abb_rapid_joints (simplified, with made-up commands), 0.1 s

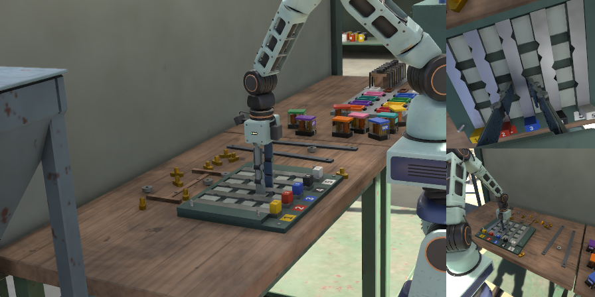R joints -38 39 -31 117 36 34 -18, 453 92 923, 1 0 -100, 1 -100 0, 38. Torso joints 439. Base. Camera -335 1634 1539, 49 -83 -28, -87 -49 -6
MoveAbsJ [-38.2,38.7,-31.4,116.6,35.7,34.0,-18.3], v10, fine, tool0;
g_MoveTo 38.4;
Set_torso [438.6];
Set_base [0.0,0.0,0.0];

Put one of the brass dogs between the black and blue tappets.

MoveAbsJ [-38.4,38.2,-31.9,116.5,35.3,34.6,-18.1], v20, fine, tool0;
